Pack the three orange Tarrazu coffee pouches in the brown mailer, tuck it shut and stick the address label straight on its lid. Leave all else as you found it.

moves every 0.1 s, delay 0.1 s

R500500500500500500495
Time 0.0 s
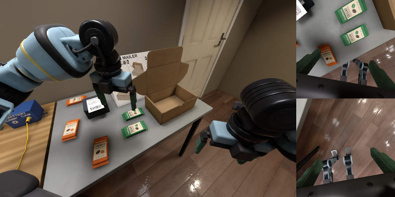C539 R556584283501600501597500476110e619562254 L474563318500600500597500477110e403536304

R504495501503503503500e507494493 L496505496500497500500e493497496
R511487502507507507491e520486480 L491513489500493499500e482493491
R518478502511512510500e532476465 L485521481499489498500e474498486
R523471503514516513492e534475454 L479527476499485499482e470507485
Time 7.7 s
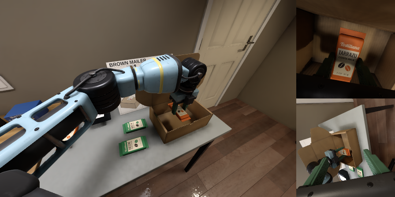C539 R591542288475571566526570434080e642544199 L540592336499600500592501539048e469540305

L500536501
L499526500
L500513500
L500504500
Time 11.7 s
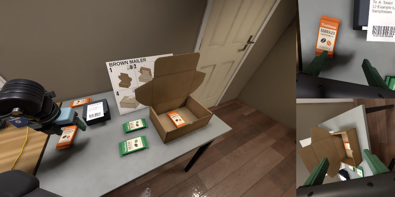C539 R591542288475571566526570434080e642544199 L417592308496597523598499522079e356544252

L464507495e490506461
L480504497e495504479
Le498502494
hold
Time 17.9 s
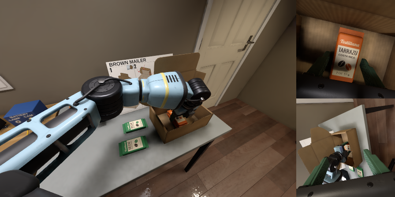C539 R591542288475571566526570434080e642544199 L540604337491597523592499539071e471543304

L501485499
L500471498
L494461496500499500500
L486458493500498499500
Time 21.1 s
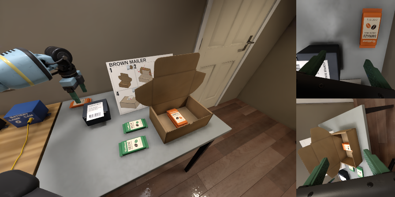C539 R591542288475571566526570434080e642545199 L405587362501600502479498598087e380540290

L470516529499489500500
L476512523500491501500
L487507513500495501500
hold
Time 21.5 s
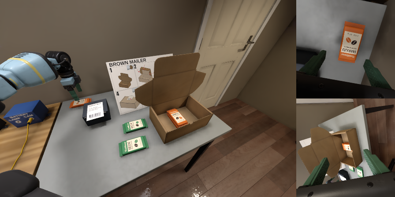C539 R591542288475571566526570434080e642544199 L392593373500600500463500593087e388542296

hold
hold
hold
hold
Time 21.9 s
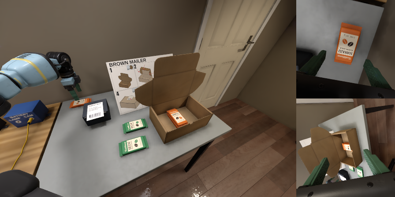C539 R591542288475571566526570434080e642545199 L392593373500600500463500593087e388542296

hold
L500499501
hold
L501500501
hold
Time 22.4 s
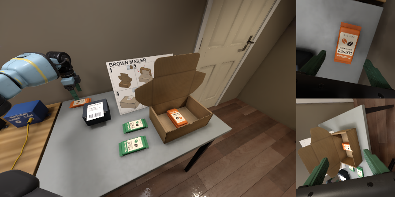C539 R591542288475571566526570434080e642545199 L392593374500600500463500593087e388542297

hold
L495508498500500500492
L491518496
L493527497
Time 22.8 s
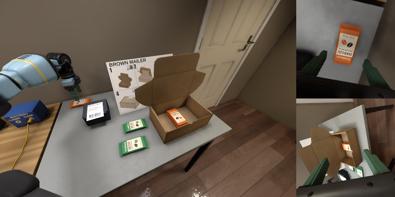C539 R591542288475571566526570434080e642545199 L391597373500600500463500593079e387544296

L497532499
L499528499500499500500
L500520499
L500510500
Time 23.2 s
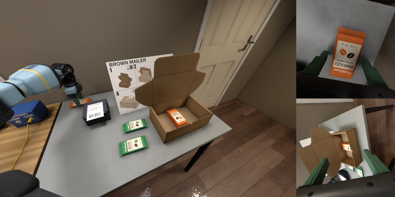C539 R591542288475571566526570434080e642544199 L390609373500600500463500593079e387549295

hold
hold
L500500500500500500466
L500500500
hold
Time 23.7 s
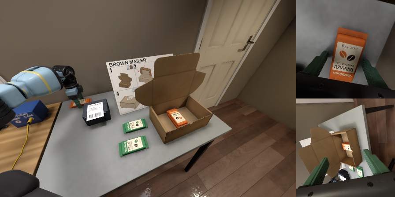C539 R591542288475571566526570434080e642545199 L390609373500600500462500593065e387549296

hold
hold
hold
L500500500500500500493
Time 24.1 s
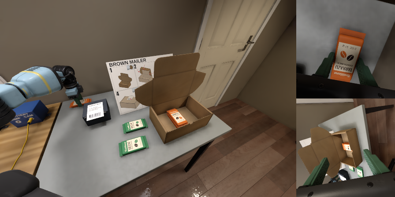C539 R591542288475571566526570434080e642545199 L390609373500600500462500593049e387549296

hold
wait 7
L500484499
L501468498500501500500e495483496
L509461492500502500500
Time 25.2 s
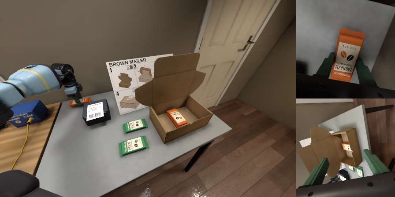C539 R591542288475571566526570434080e642544199 L390602372500600500463500593048e386545295

L520461485499504499500
L530467477499506499500
L537474471498508498500
L540478469498509498500
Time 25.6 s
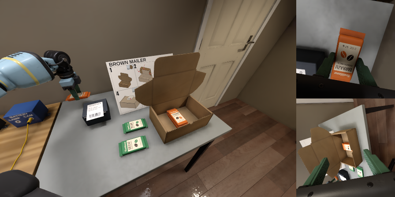C539 R591542288475571566526570434080e642544200 L402588363501600499471501596048e380540289

L542479469498509498500
L542480468498508498500
L542481467498509498500
L542482468498509498500e502492499
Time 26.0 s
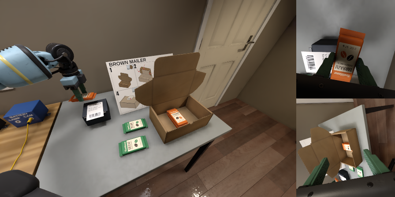C539 R591542288475571566526570434080e642544200 L420579349503600497485503599048e377538287

L543482469498509498500e504492503
L544483470498509498500e507491505
L545484470499510498500
L546485472500510499500
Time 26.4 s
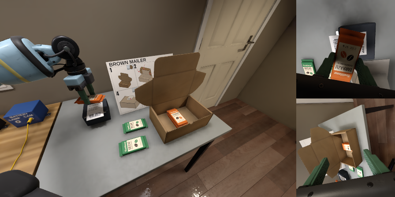C539 R591542288475571566526570434080e642544200 L439571335505600496499504600048e380534289

L547486474500510499500
L548488476500510499500
L549490477501511500500
L550492480502511501500e533486519
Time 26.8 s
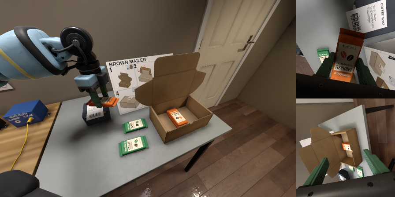C539 R591542288475571566526570434080e642544200 L460566325504600496515503599048e390530296

L551494482503511501500
L551497486504512502500
L552499490504513503500
L553502493504513503500
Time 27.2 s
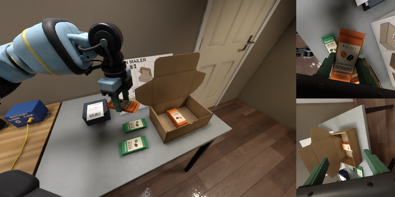C539 R591542288475571566526570434080e642544200 L480564319500600500530499595048e403526303

L553505496505513504500e553492512
L553508499504514504500e555495509
L553509503503516503500e553498505
L551513508502518502500
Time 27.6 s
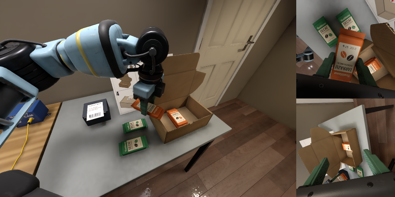C539 R591542288475571566526570434080e642545199 L507568318495600507553497585048e433523309

L549516514501519501500
L546520520498520500500
L542525525497522500500
L538528528496522498500
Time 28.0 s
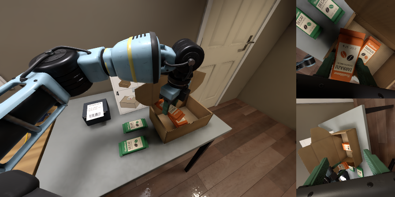C539 R591542288475571566526570434080e642544200 L528576325495600506576500565048e454529308

L534530529496522497500
L528535526496519497500
L521539521498514498500
L511536512499508499500
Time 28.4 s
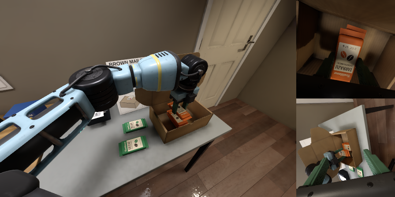C539 R591542288475571566526570434080e642544200 L540591336499600500591501541048e470539305

L502529505
L498516502
hold
L499501501
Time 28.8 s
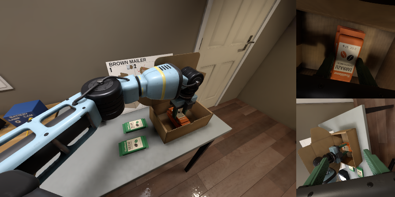C539 R591542288475571566526570434080e642544200 L541599337500600500592500539048e471544304

hold
L500501500500500500522
hold
hold
hold
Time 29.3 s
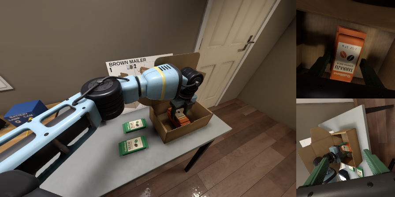C539 R591542288475571566526570434080e642544199 L541599337500600500592500539070e471544304

L500497500
L500485500
L499471500
L497459495504498503500
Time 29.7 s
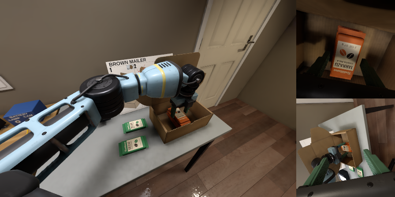C539 R591542288475571566526570434080e642544199 L541593337500600500592500539070e471540304

L494452489507497504500
L491452483507497498500
L489456479505497492500
L488462481504494491500
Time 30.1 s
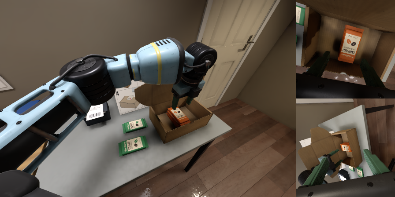C539 R591542288475571566526570434080e642544200 L537572330502599511590494543070e462528306

L490470484503492493500
L495484491501494497500
L499495497
hold
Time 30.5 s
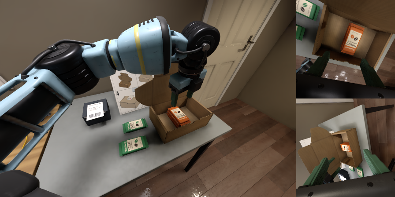C539 R591542288475571566526570434080e642544200 L535564326507599514586487550070e455524307

hold
hold
B499499501
B499496504
B499492506
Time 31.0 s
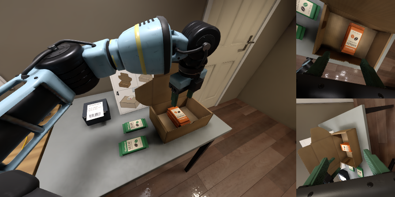C539 R591542288475571566526570434080e643544200 L535564326507599514586487550070e456524307

B499489509
B499486511
B499484514
B499481516
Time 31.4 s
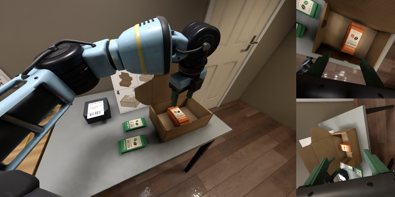C539 R591542288475571566526570434080e642544200 L535564326507599514586487550070e456524307

B499478518
B498476520
B498474523
B498471525
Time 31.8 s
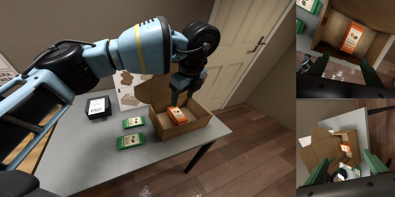C539 R591542288475571566526570434080e644544201 L535564326507599514586487550070e456524306

B498469526
B498468527
B498466528
B497464530
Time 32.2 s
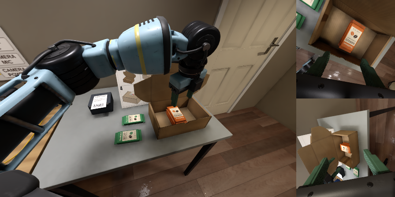C539 R591542288475571566526570434080e644545201 L535564326507599514586487550070e456524306

B497463531
B498463532
B498462532
B498461533
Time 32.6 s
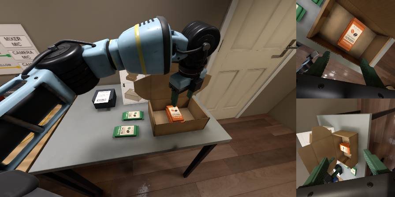C539 R591542288475571566526570434080e644545201 L535564326507599514586487550070e456524306

B497461533
B497461532
B498462532
B498462532
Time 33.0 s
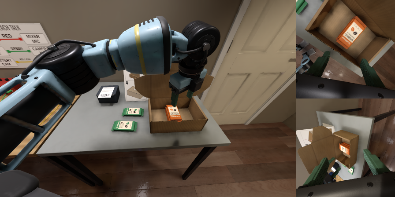C539 R591542288475571566526570434080e644545201 L535564326507599514586487550070e456524306

B498463532
B497464530
B497465529
B498467528
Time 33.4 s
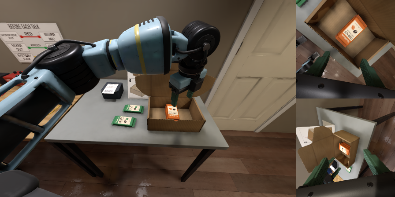C539 R591542288475571566526570434080e644544201 L535564326507599514586487550070e456524306

B498469527
B498471525
B498472523
B498474521
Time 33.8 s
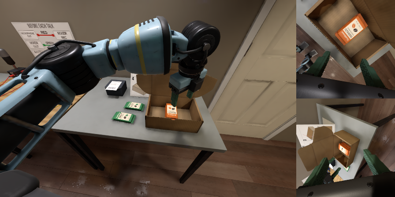C539 R591542288475571566526570434080e644544200 L535564326507599514586487550070e456524306

B498477519
B499480517
B499483515
B499486513
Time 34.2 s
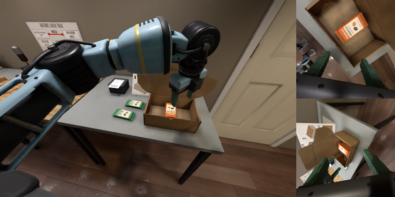C539 R591542288475571566526570434080e643544200 L535564326507599514586487550070e456524307

B499488510
B499491507
B499494505
hold
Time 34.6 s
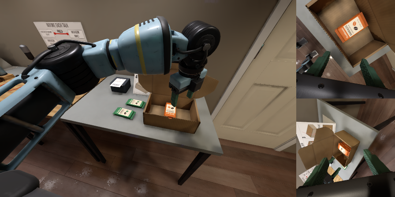C539 R591542288475571566526570434080e642545200 L535564326507599514586487550070e455524307

hold
R493495512501500501500 L487496506502498498500
R486490526502499502482 L474492513504495496500
R480487537503499502500 L464489520505493494500
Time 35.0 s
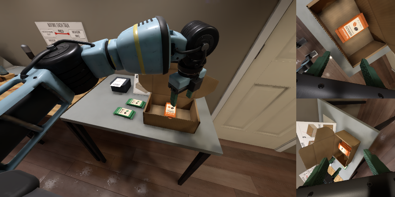C539 R589540292474570566525571435080e642546209 L531562328509598516584484552070e449523308

R477484542504499502463 L458488524505492494500
R475482544505499503500 L456487526506492494500
R476482545505499504471 L457487527507492493506
R476483545505499504500 L458487529507493493500
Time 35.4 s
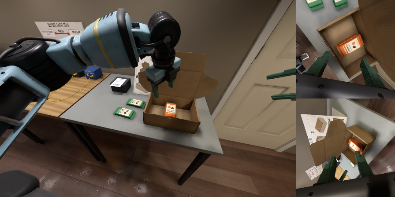C539 R579533310469565570523576440034e635547232 L513557338515595526575471559071e428524309

R476482545505499504474 L459488532507494494509
R476482544505498505500e478495537 L461490535508495494500
R476482544506498505500e478492532 L464492538509495494508
R477481545506499506500e476494531 L469494543510497496500
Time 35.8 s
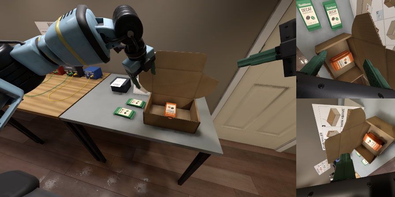C539 R569525330463557573519582446000e625545249 L495552353522589539566457561092e412526306

R477481545506499507500 L476497548511499498508
R477484546507498508500 L484502551511498497500
R477487546508497510500 L492504553511496494507
R476494546509497513500 L503509552510493490500e509511505
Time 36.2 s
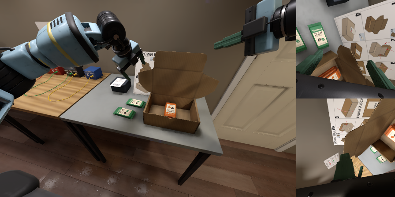C539 R558518350455546577512588454000e613544263 L485552374525581554561444556107e409530306

R477503545510497514500 L512511549507489485500
R482510537509497513500 L517512540504488482500
R488513526508497512500 L519511529502489483500
R494509513505499507500 L513506515501493489500
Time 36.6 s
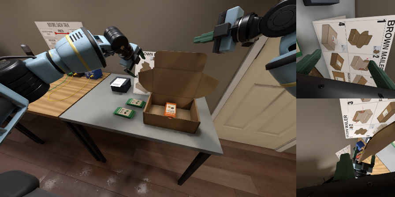C539 R549519366445529578498593464000e604550268 L489556392531570564541430558108e414535308

R499503504502500503500
hold
hold
hold
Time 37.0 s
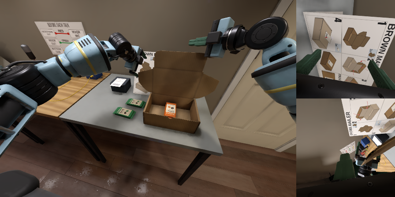C539 R547521370442522579492595468000e602554270 L492557396534567566531426559108e417537309

hold
L501500500
hold
hold
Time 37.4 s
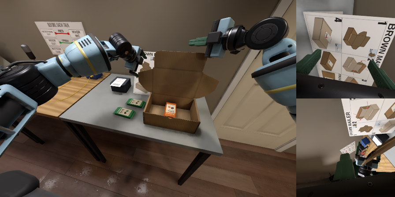C539 R548521370442522579492595468000e602554269 L492557396534567566531426559108e417537309

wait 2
L501500500e504513502
Le505520502
Le506520502
Le507518502
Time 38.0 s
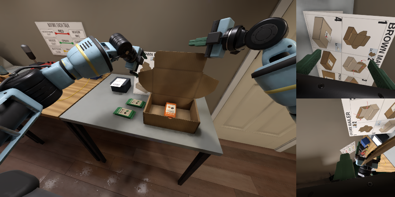C539 R548521370442522579492594468000e602554269 L492558396534567566531426559108e419544310

L500500500e509519502
Le509519501
Le510517501
L501499500e511517500
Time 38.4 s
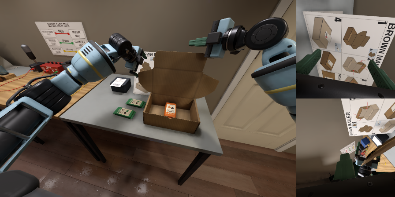C539 R548521370442522579492594468000e602554269 L492558396534567566531426560108e423552310

Le513517500
Le513518499
L500500501e512514499
Le507508499
